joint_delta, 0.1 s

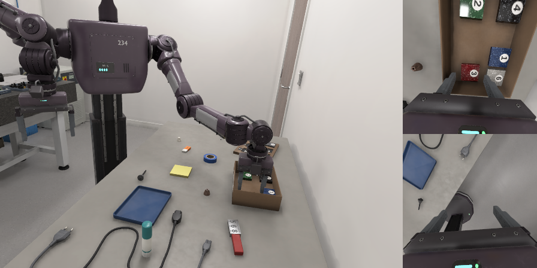R joints -35 131 36 131 -63 20 160, 376 -235 229, 0 0 -100, 0 -100 0, 110. L joints 45 6 2 47 52 -94 86, 623 353 53, 0 0 -100, 59 81 0, 66. Torso joints 764. Base. Camera 1181 -187 530, -81 47 -36, 47 88 8

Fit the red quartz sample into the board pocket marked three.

L502495510489496514505497 B500500500
